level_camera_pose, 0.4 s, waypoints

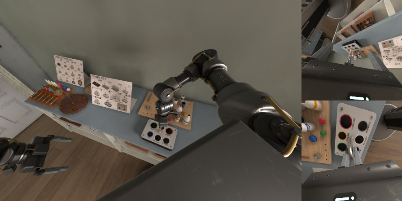R 69 626 321, 0 100 0, 6 0 -100, 9. L -374 497 114, 54 82 19, -33 0 94, 110. Base. Camera 816, 0 76 65, 100 0 0
R517657330500600500506500400009 L406624278554582519467500594110 B500500500

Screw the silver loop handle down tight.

R518657330500600500430500429000 L407624279554582519467500594110
